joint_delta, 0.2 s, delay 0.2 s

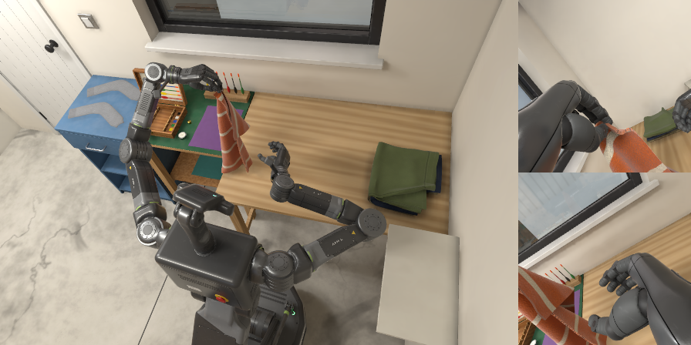R joints 83 46 -65 138 31 -73 142, 461 -30 311, 39 84 -38, 91 -42 0, 44, tips 14 17 124, 21 76 126, 4 76 125, -13 77 122, -28 78 110. L joints 108 40 -59 59 141 -77 -46, 546 165 502, 12 -66 -74, -14 73 -67, 0, tips 8 -49 120, 18 -56 125, 3 -58 127, -13 -50 122, -27 -51 109. Torso joints 247. Base. Camera -249 -433 1401, 47 30 -83, 34 -93 -15

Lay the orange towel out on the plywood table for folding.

R556352463462471319568501t500500500r500500500l500500500 L502499500499500499501500t510477488i502519491m502513493r500500500l500500500 T499 B500500500
